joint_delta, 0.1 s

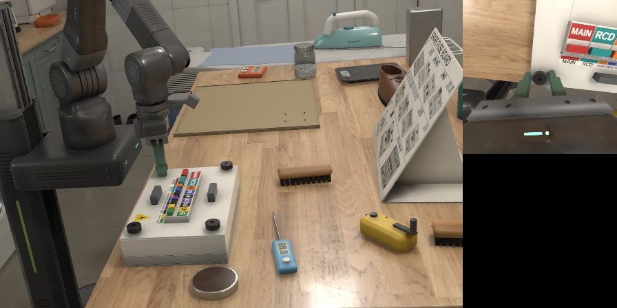R joints 42 35 99 0 47 -55, 337 -338 936, 0 0 -100, 22 -98 0, 35. Torso joints 481. Base. Camera 652 -1546 1460, -12 92 -38, 99 9 -10

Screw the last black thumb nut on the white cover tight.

R500498503499494241500 B500500500
